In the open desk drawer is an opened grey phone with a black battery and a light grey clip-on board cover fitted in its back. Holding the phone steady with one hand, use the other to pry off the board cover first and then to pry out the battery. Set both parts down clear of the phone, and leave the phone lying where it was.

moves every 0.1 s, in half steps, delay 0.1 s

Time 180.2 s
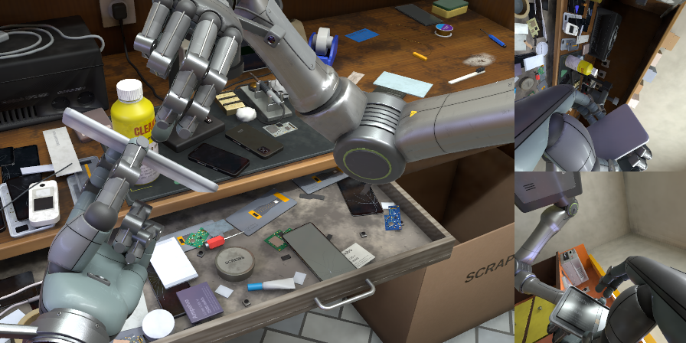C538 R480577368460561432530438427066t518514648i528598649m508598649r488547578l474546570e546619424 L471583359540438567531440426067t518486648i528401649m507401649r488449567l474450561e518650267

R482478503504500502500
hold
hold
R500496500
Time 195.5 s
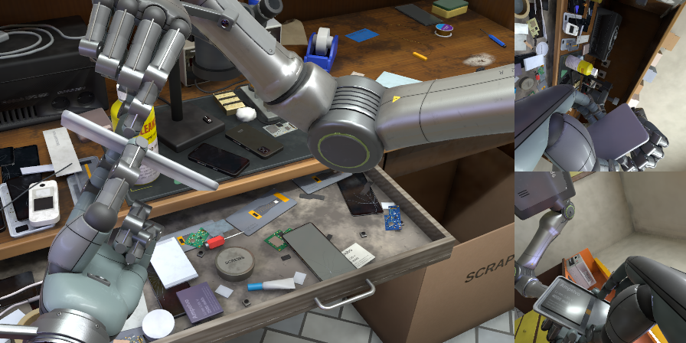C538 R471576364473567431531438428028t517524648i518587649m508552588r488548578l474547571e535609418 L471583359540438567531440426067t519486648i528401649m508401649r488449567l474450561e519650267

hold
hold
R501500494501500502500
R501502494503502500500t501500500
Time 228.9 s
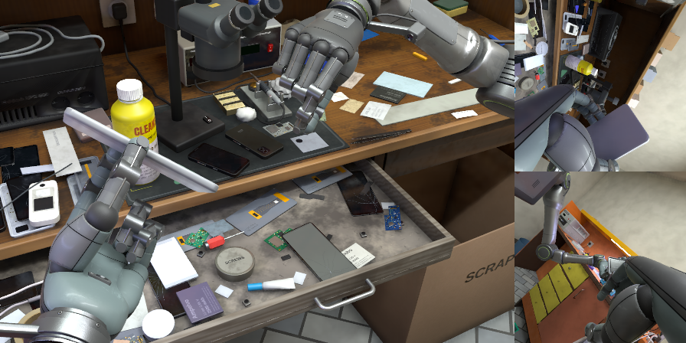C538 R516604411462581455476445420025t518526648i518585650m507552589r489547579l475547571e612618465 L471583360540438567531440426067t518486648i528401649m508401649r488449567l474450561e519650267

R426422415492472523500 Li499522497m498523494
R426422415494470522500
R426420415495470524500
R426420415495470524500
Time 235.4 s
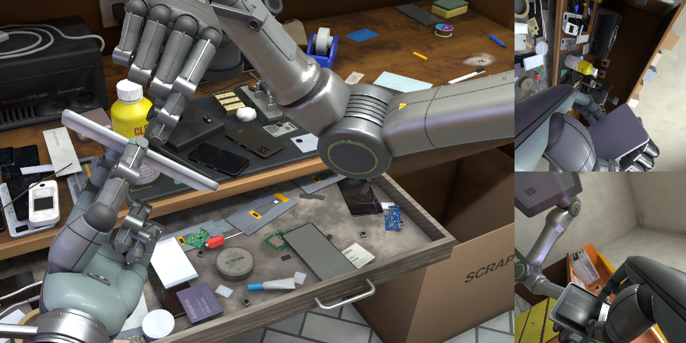C538 R478578365469571436528443423020t518530648i517582649m508553575r488551567l474550561e539614420 L471583359540438567530440426068t518486648i528401649m508401649r488449567l474450561e519650267

R502498499
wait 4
R504498499
hold
hold
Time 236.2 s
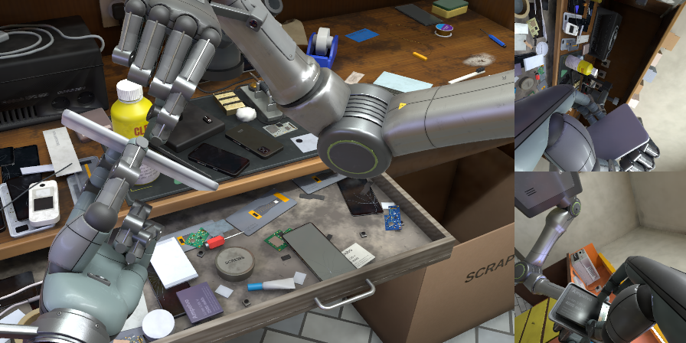C538 R478579365470571436529443423020t518530648i517582649m508553575r488551567l474550561e539614420 L471583359540438567530440426068t518486648i528401649m508401649r488449567l474450561e519650267

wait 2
R505492504
R511486512
R518480524
R528478537500502497500
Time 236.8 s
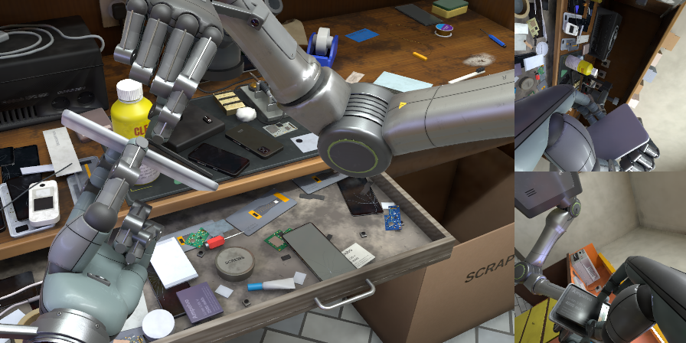C538 R478578366470571436528443423020t518530648i517582649m508553575r488551567l474550561e540613421 L471583359540438567530440426068t518486648i528401649m508401649r488449567l474450561e519650267

R544490555501508494500
R559506568500512490500
R573532580502518486500
R580550583502520483500
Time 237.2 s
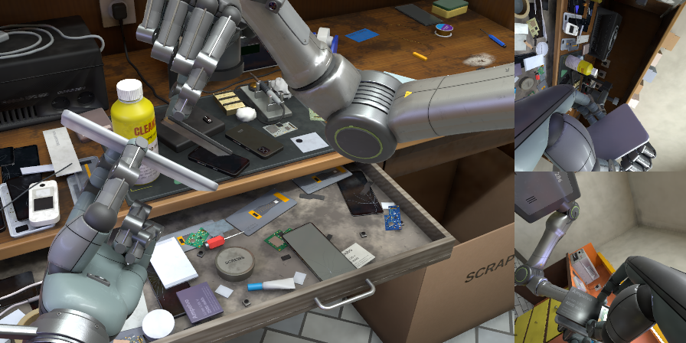C538 R484576373469572437524442422020t518530648i517582649m508553575r488551567l474550561e545613429 L471583359540438567530440426068t518486648i528401649m508401649r488449567l474450561e519650267

R583564583501522482500
R583570583501522482500
R583572583503524480500
R583574583503524480500
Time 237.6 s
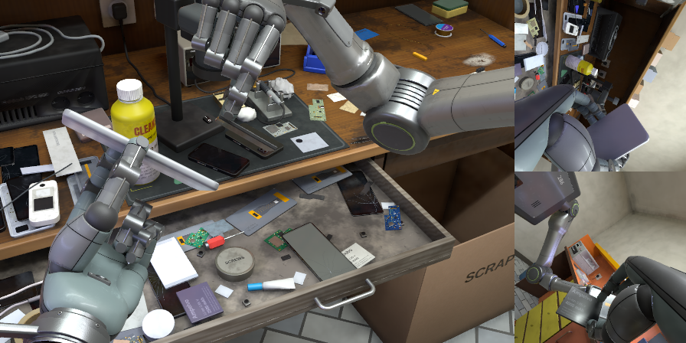C538 R496585387469575442510441419020t518530648i517582649m508553575r488551567l474550561e563619443 L471583359540438567531440426068t518486648i528401649m508401649r488449567l474450561e519650267

R584572582503524480500
R584572582503524480500
R583572580504524479500
R581572582504524479500
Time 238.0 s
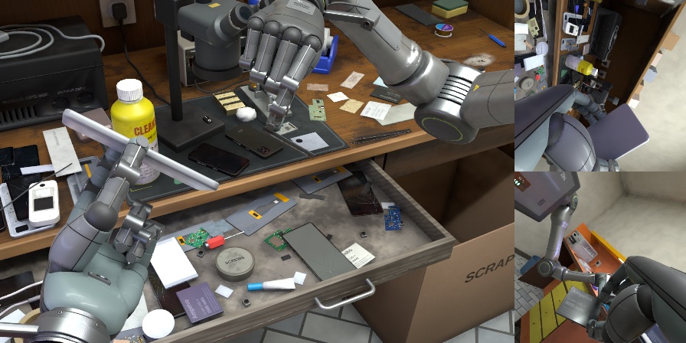C538 R511599403469580448490443419020t518530648i517582649m508553575r488551567l474550561e594622458 L471583360540438567531440426068t518486648i528401649m508401649r488449567l474450561e519650267

R581572582504524479500
R581572582506524481500
R581572582506524481500
R581572582506524481500
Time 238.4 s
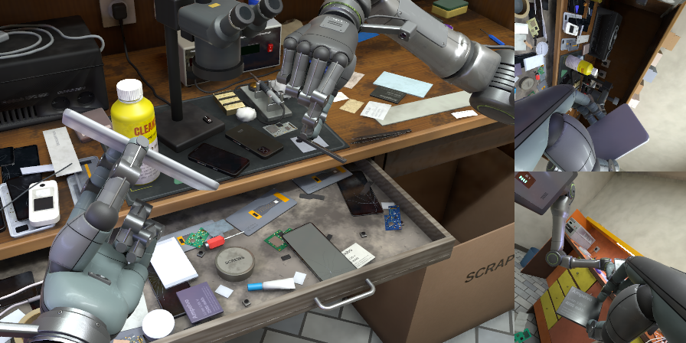C538 R522610415471583453475446420020t518530648i517582649m508553575r488551567l474550561e613619464 L471583360540438567531440426068t518486648i528401649m508401649r488449567l474450561e518650267

R581572582506524481500
R583572583506522481500
R583572583506522481500
R580572583507522480500
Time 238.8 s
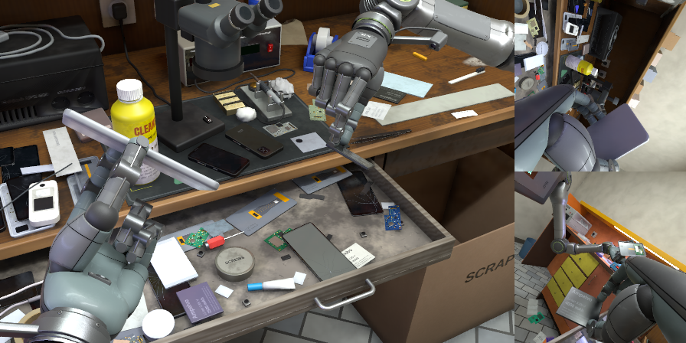C538 R534622429474587459459451423020t518530648i517582649m508553575r488551567l474550561e635610469 L471583360540438567531440426068t518486648i528401649m508401649r488449567l474450561e518650267

R578570584507524480500
R573568588507524480500
R561560594507524480500 Lt505456489
R547552605507524480500
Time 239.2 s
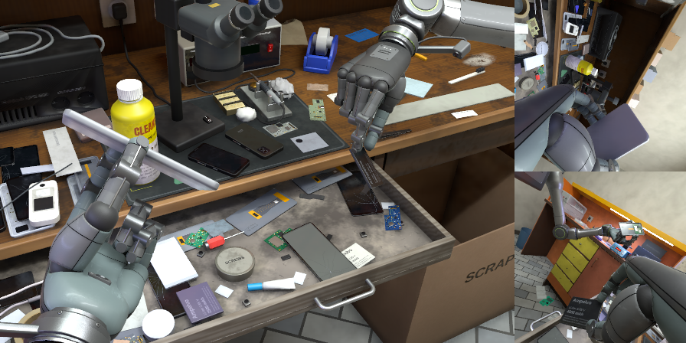C538 R547634443479591464445459428020t518530648i517582649m508553575r488551567l474550561e652601470 L471583360540438567531440426068t518486648i528401649m508401649r488449567l474450561e518650267

R529540616507524480500
R514532625508522481500
R505526629510522480500
R499522631510522480500
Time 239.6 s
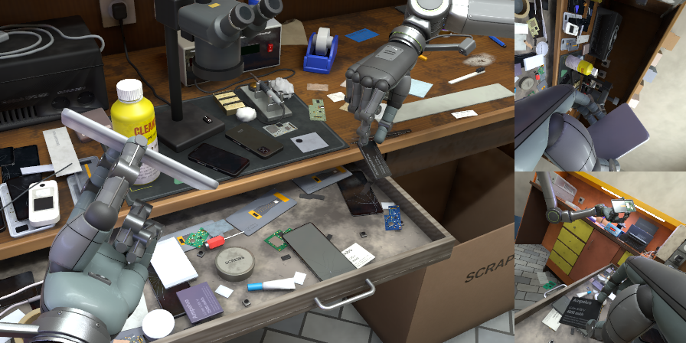C538 R553642464485594470430469435020t518530648i517582649m508553575r488551567l474550561e654596471 L471583360540438567531440426068t520486648i528401649m508401649r488449567l474450561e518650267

R495520634510522480500
R495520634510522480500
R495520634510522480500
R494520632510524480500
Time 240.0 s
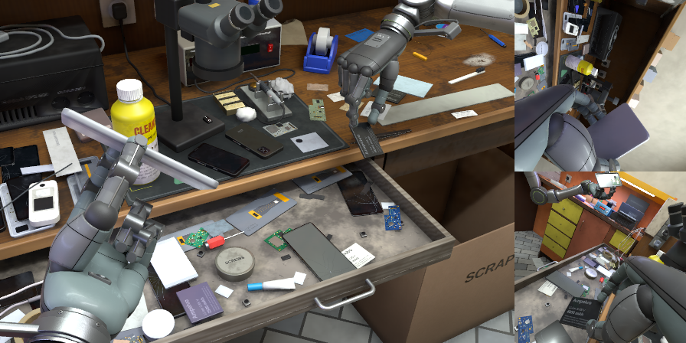C538 R553646483491597475421478442020t518530648i517582649m508553575r488551567l474550561e647598472 L471583360540438567531440426068t520486648i528401649m508401649r488449567l474450561e518650267

R493520633510522480500
R493524630512522479500
R493534618511520482500 Lt502456489m499523494
R495546599510516483500
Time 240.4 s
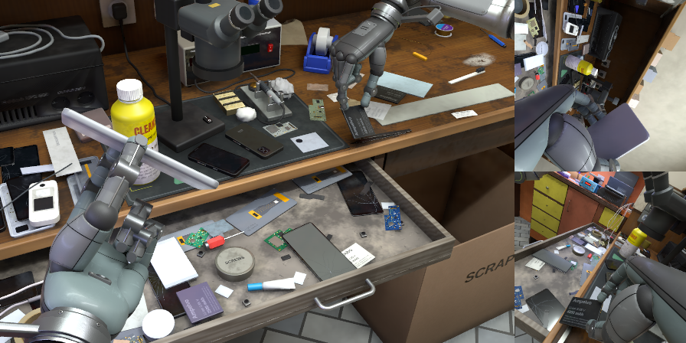C538 R552650505499598480413489452020t518530648i517582649m508553575r488551567l474550561e634600474 L471583360540438567531440426068t520486648i528401649m508401649r488449567l474450561e518650267

R496554565506512488500
R498554537
R498546514
R500536503
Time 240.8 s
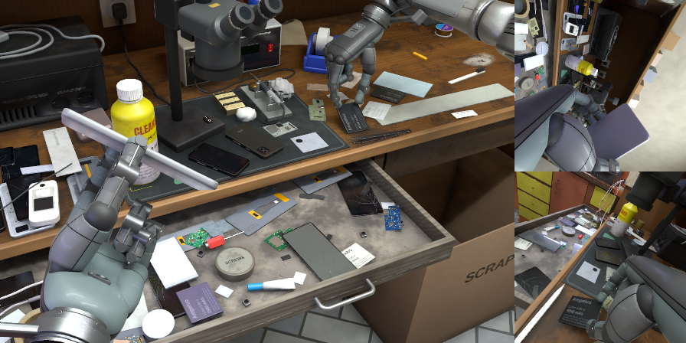C538 R552658519504598482409496459020t518530648i517582649m508553575r488551567l474550561e619601474 L471583360540438567530440426067t519486648i528401649m508401649r488449567l474450561e518650267

R499520498504500499500
hold
hold
R501498494
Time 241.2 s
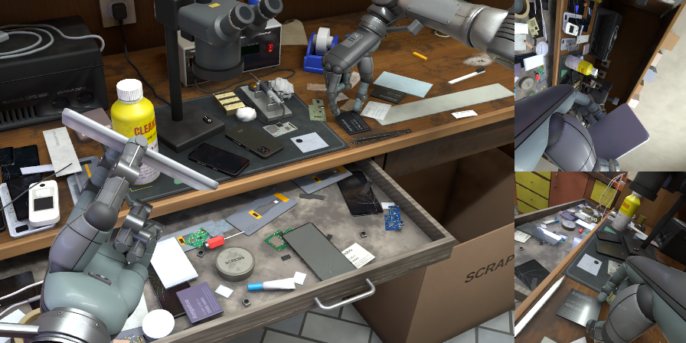C538 R552663520505599484409498459019t518531648i517582649m508553575r488551567l474550561e616602473 L471583360540438567531440426067t519486648i528401649m508401649r488449567l474450561e518650267

hold
hold
R500496497
hold
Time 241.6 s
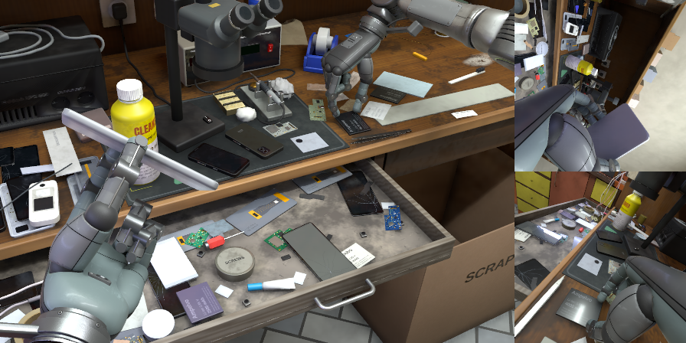C538 R552663520505599484409498459020t518530648i517582649m508553575r488551567l474550561e617603473 L471583360540438567531440426067t519486648i528401649m508401649r488449567l474450561e518650267

Lt501456489
hold
R502500496
R502504496
R502508496
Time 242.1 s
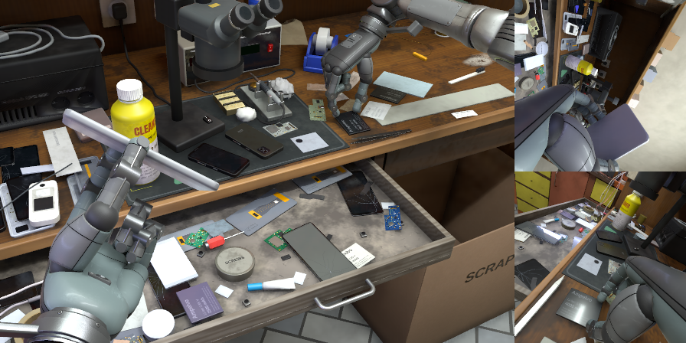C538 R552664520505599484409498459020t518530648i517582649m508553575r488551567l474550561e616603473 L471583360540438567530440426067t518486648i528401649m508401649r488449567l474450561e518650267

R500508497
R500508497
R500508497
R503510498
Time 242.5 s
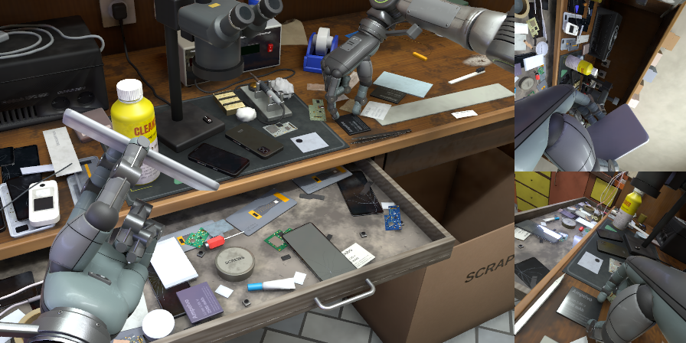C538 R552665520505599484409498459019t518531648i517582649m508553575r488551567l474550561e616603473 L471583360540438567530440426067t518486648i528401649m508401649r488449567l474450561e518650267

R502496496
hold
hold
hold
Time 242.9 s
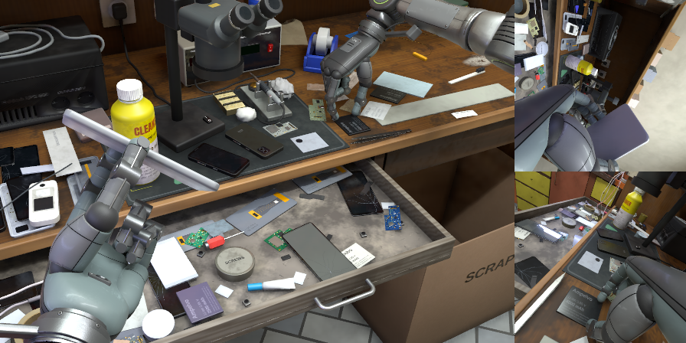C538 R552666520505599484409498459019t519531648i517583649m508553575r488551567l474550561e615603473 L471583360540438567530440426067t518486648i528401649m508401649r488449567l474450561e518650267

hold
hold
R503496498r500500499
R503498498t501519495i503481495m500500502r500499501l501499501
Rt500505499i502494499m500499507r500497504l501497506
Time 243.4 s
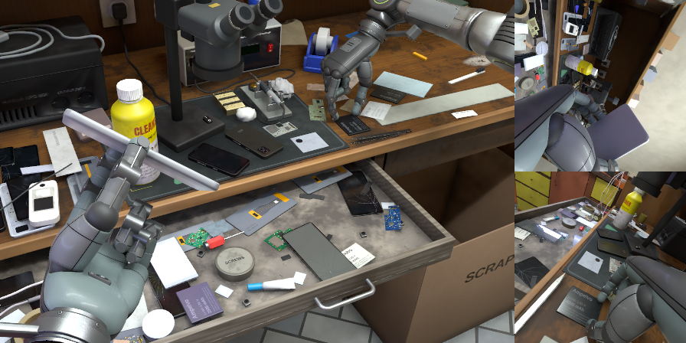C538 R552665520505599484409498459019t519531648i517583649m508553575r488551567l474550561e616603473 L471583360540438567530440426067t518486648i528401649m508401649r488449567l474450561e518650267

Rt500494500i501504500r500496508l501498506
Rt499492500i500506500m500497507r500498509l501498508
R500494497t499491500i499507500m500498505
R502490496t499494500i499503500m500501506r500501504 Lt504456489
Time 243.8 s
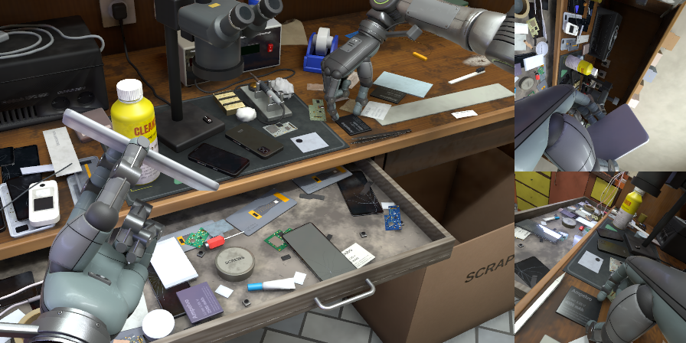C538 R552666520505599484409498459024t518527648i518586649m508551583r488547575l475547568e615603473 L471583360540438567531440426067t518486648i528401649m508401649r488449567l474450561e518650267

R502482496t500498500l500500501
R502472496t500501500
R502462496
R500450497
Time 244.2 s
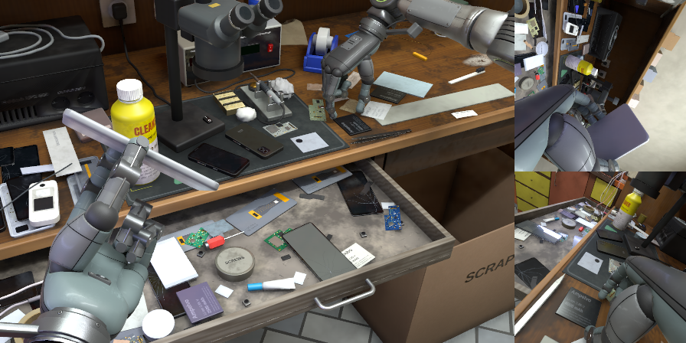C538 R552664520505599484409498459031t518522648i517589649m508552588r488548579l475546571e616603473 L471583360540438567530440426067t518486648i528401649m508401649r488449567l474450561e518650267

R500444497
R500454497
hold
R502488496
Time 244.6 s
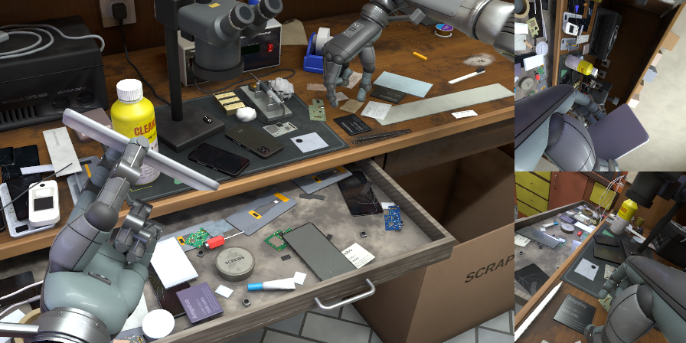C538 R552656520505599485409498459030t518523648i517589649m508552589r488548579l475546571e619599475 L471583360540438567530440426067t518486648i528401649m508401649r488449567l474450561e518650267

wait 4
R502496496
hold
hold
hold
Rt500496501i501505501m499500504
Rt500485502i501517502m499504524
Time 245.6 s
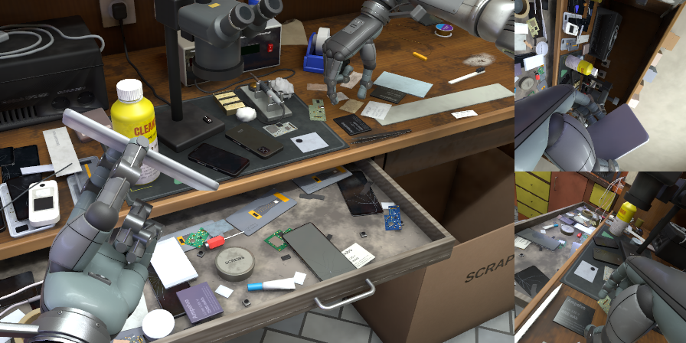C538 R552655520505599484409498459030t518523648i517589649m508552589r488548579l475546571e619599475 L471583360540438567530440426067t518486648i528401649m508401649r488449567l474450561e518650267

Rt500474501i504526501m498529550
Rt501473499i508526498m499557552
Rt500480497i507517497m500564530
Ri506508498m502537507
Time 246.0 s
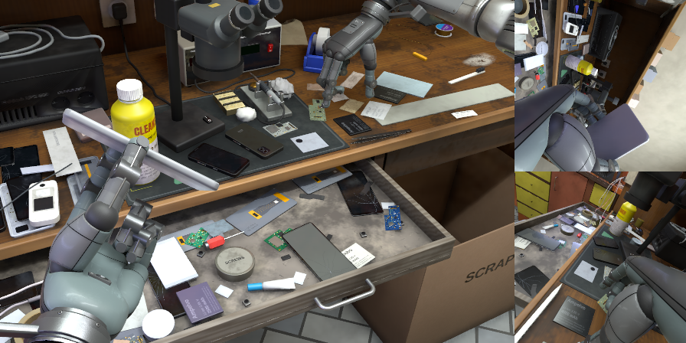C538 R552655520505599484409498459084t518497649i522616650m505581641r488548579l475546571e620599475 L471583360540438567530440426067t518486648i528401649m508401649r488449567l474450561e518650267

Rt500496499m502519500
hold
hold
hold
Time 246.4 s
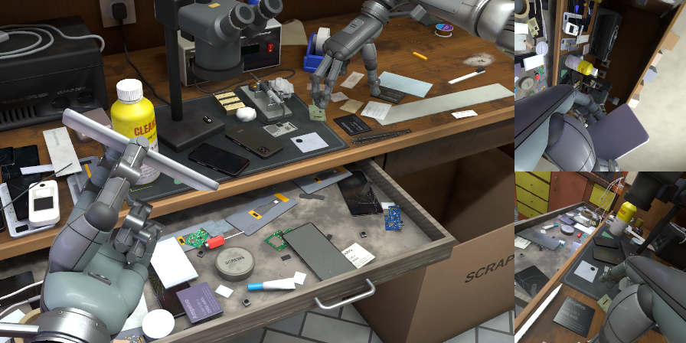C538 R552655520505599484409498459114t518487647i528624648m508625649r488548579l475546571e619599475 L471583360540438567530440426067t518486648i528401649m508401649r488449567l474450561e518650267

R504474482498498501500t500501501i500496501m500499500
R506454465500496503500t500505501i500493501m500495500
R512444436498492507500t500508501i500490500m500492499
R513450408497488512500t500510501i500490500m500490500
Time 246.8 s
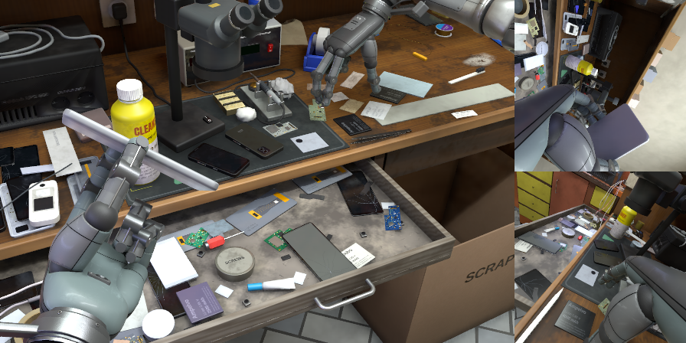C538 R552652517504599484409497458112t518490647i528618650m508621649r488548579l475546571e622599475 L471583360540438567530440426067t518486648i528401649m508401649r488449567l474450561e518650267

R513462385493484518500t500509501i500490500m500490500
R513470370492480519500t500506500i500495500m500490500
R512476363491478522500i500496500m500495500
R513480360491478522500t500502498m500496500
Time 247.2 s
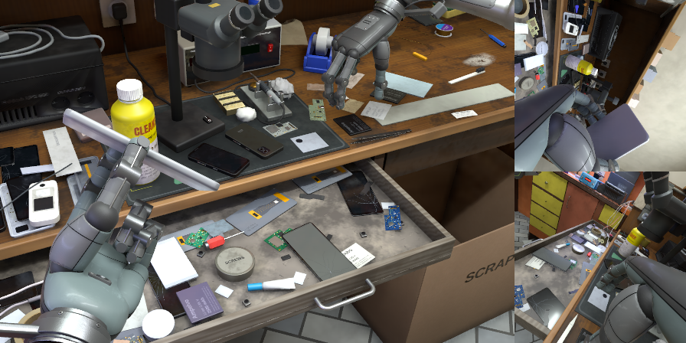C538 R554646500498598483414489450088t518501649i528607649m507608649r488548579l475546571e639597474 L471583360540438567531440426067t518486648i528401649m508401649r488449567l474450561e518650267

R513482360491478522500
R513482360491478522500t500501500i501500500m500499500
R511482362490478523500t500507501i500496500m500496500r500500499l500500499
R511482362490478523500t500502500i500500499m500499500r500499500l501500500
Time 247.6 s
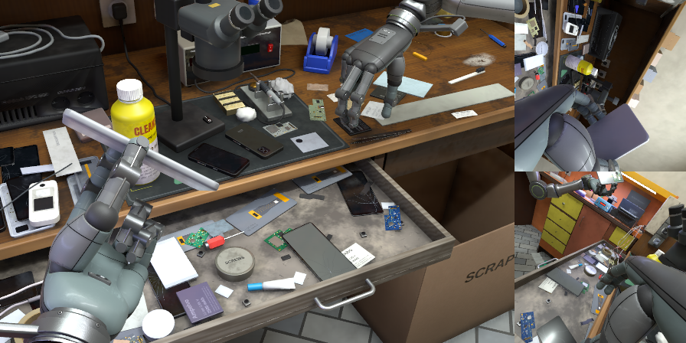C538 R555643478489597479422479441085t518503648i528605649m507606649r488548579l475546571e652593473 L471583360540438567530440426067t518486648i528401649m508401649r488449567l474450561e518650267

R508480364490478523500t500505500i500499500m500498500r500500499
R503476368491476522500t500499500i500502500m500502500r500500501
R492468376492476523500 Lt505456489i497523497
R478458384492476523500
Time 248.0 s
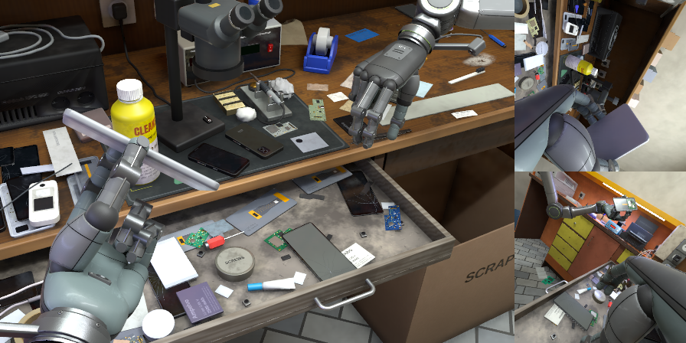C538 R555639454480594472435466432081t518506648i528605649m507605649r488548579l475546571e660591471 L471583360540438567530440426067t519486648i528401649m508401649r488449567l474450561e518650267

R462448393492478523500
R447438402492478523500
R437430410494478522500
R429426413494476522500
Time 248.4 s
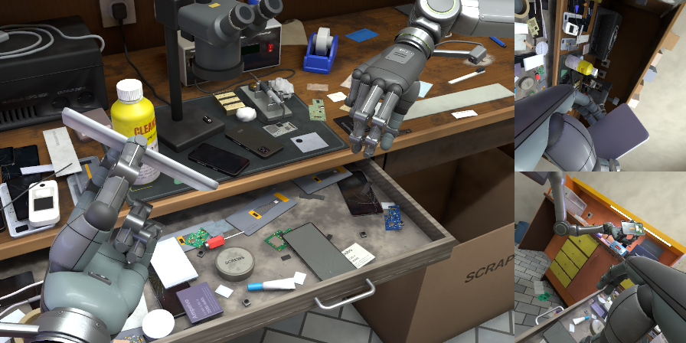C538 R549632440474591467447458427082t518506648i528605649m507606649r488548579l475546571e658595470 L471583360540438567530440426067t520486648i527401649m507401649r488449567l474450561e518650267

R426422415494476522500
R426422415494476522500 Lt501456489
R425422416494478522500
R425422416494478522500
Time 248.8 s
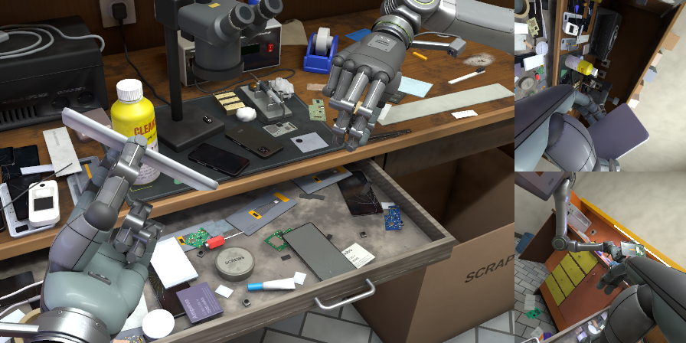C538 R535619425468586460464449422082t518506648i528605649m507606649r488548579l475546571e639608470 L471583360540438567530440426067t519486648i527401649m507401649r488449567l474450561e518650267

R425422416494478522500
R426422418494476522500
R425422416495476524500
R425422416495476524500
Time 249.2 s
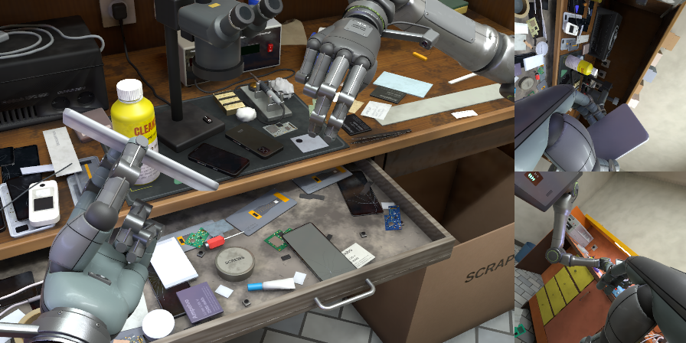C538 R524608413464581454479444420082t518506648i528605649m507606649r488548579l475546571e622616467 L471583360540438567530440426067t519486648i527401649m507401649r488449567l474450561e519650267

R425422416495478524500
R425422416495478524500
R426422415494478522500
R425422416496476521500
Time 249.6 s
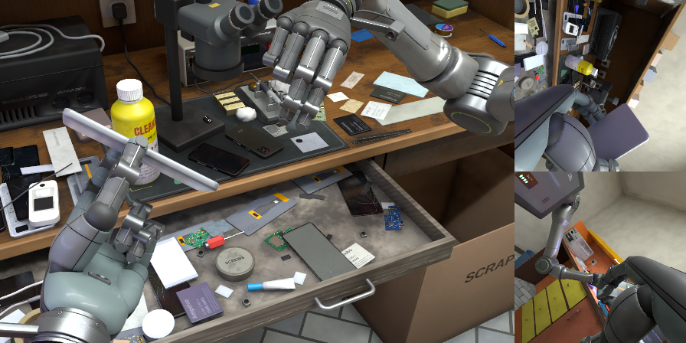C538 R512596400460575447496441420082t518506648i528605649m507606649r488548579l475546571e598622460 L471583360540438567530440426067t519486648i527401649m507401649r488449567l474450561e519650267

R425422416496476521500
R425422416497476522500 Lt501456489i500523498
R426426415497478522500
R426434415497480522500
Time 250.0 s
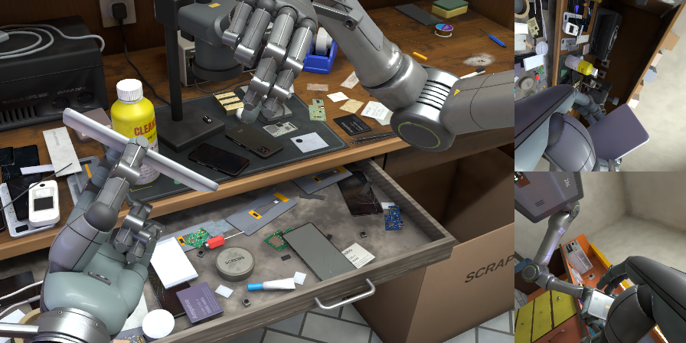C538 R500584387460569439514439422082t518506648i528605649m507606649r488548579l475546571e573622448 L471583360540438567530440426067t518486648i528401649m507401649r488449567l474450561e519650267

R428450414497482520500
R432468413498484517500
R442498419
R454520429
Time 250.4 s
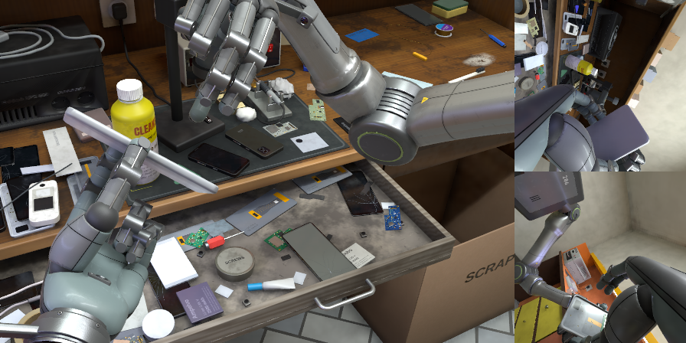C538 R488576374460564434528440425082t518506648i528605649m507606649r488548579l475546571e554619435 L471583360540438567530440426067t517486648i529402650m508401649r488449567l474450561e519650267

R471524452500498503500
hold
hold
hold
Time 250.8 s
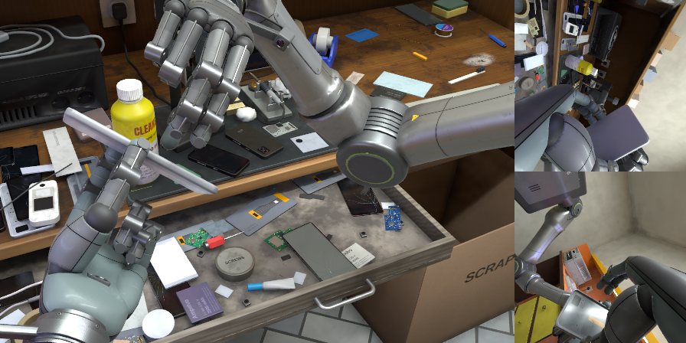C538 R483579366460563433530440426082t518506648i528605649m507606649r488548579l475546571e547621424 L471583359540438567530440426067t517486648i529402650m508401649r488449567l474450561e519650267

Lt504456489i498522497
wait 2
R503498498
R501504494
R495512486498500501500
R490522480497500502500
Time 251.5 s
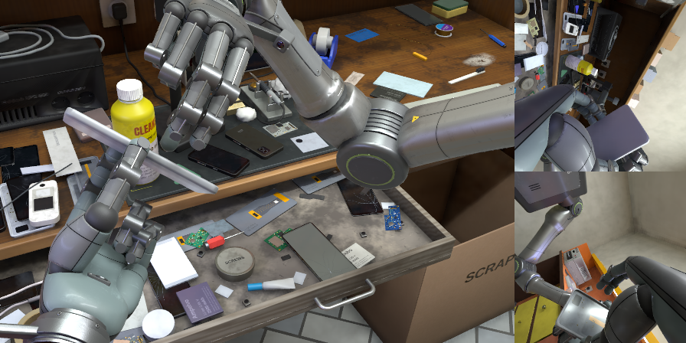C538 R483580366460563433530440426082t518506648i528605649m507606649r488548579l475546571e547621424 L471583359540438567530440426067t517486648i528402650m508401649r488449567l474450561e519650267

R487526472 Lt505456489
R489522476
hold
hold
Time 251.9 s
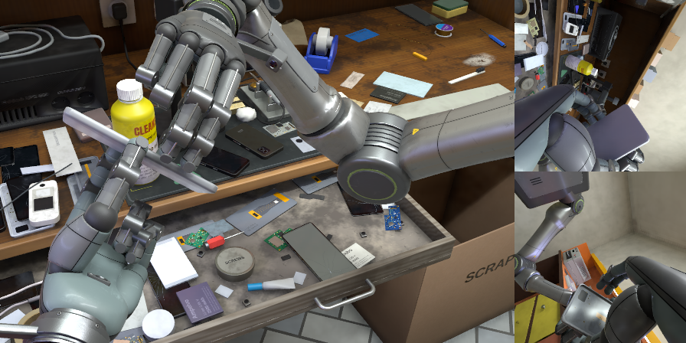C538 R481584362459561432531440427082t518506648i528605649m507606649r488548579l475546571e547625419 L471583359540438567530440426067t518487648i528401650m508401649r488449567l474450561e519650267

R500500497
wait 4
R503500500
hold
hold
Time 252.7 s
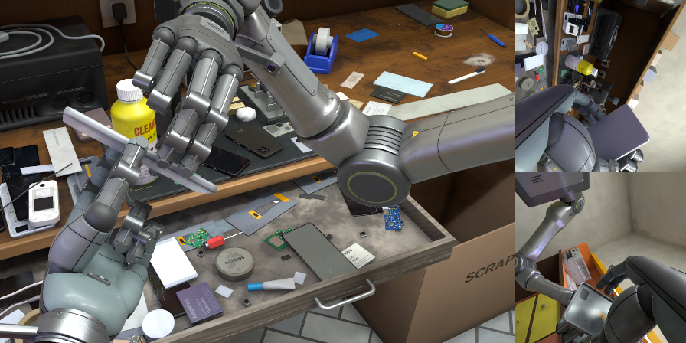C538 R480584362459561432531440427082t518506648i528605649m507606649r488548579l475546571e547625418 L471583359540438567530440426067t518487648i528401650m508401649r488449567l474450561e519650267

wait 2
Rt500502500i500496500m500496500
Rt500503500i500495500m500495500
Rt500503500i500495500m500495500
Rt500503500i500495500m500495500
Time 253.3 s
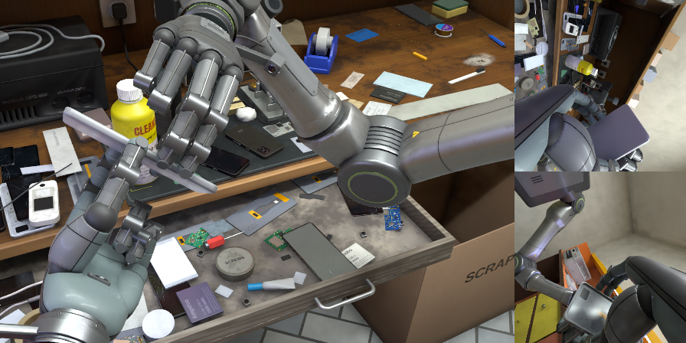C538 R480584362459561432531440427075t518508648i528601649m507601649r488548579l475546571e547625418 L471583359540438567530440426067t518486648i528401650m508401649r488449567l474450561e519650267

Rt500503500i500499500m500495500
Rt500503500m500501500
Rt500499500i500499500m500499500
Rt500515499i499491500m500491499r500500498l500500498
Rt501531496i499483499m500483497r500500496l500500497
Rt503543491i498478497m499478495
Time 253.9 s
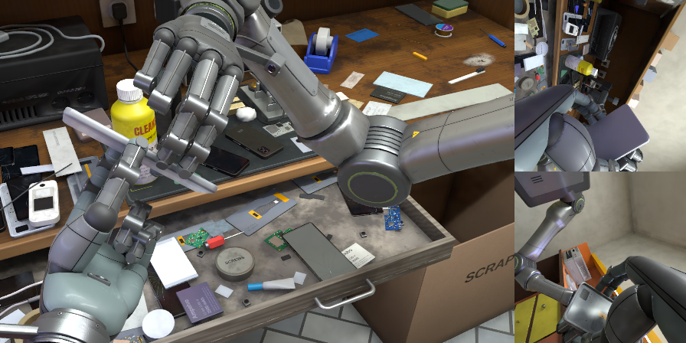C538 R480584362459561432531440427069t518512648i528598649m508599649r488548577l475546569e547625418 L471583359540438567531440426067t518486648i528401650m508401649r488449567l474450561e519650267

Rr500500496l501500497
Rt503544490i498476496m499476494r500500497l501501497
Rr500500497l501501497
Rr500501497l500501497
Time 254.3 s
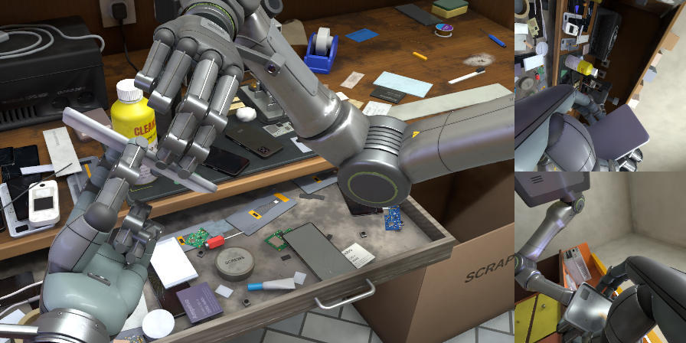C538 R480584362459561432531440427068t518513648i528598649m507598649r488548573l475547565e547625418 L471583359540438567531440426067t518486648i528401650m508401649r488449567l474450561e519650267

hold
Rr500501497l500500497
hold
Rr500501497l500501498
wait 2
Rr499502499l500501499 Lt502477497i499512499m500512498
Lt500501500i500501500m500501500
Li500499500m500499500
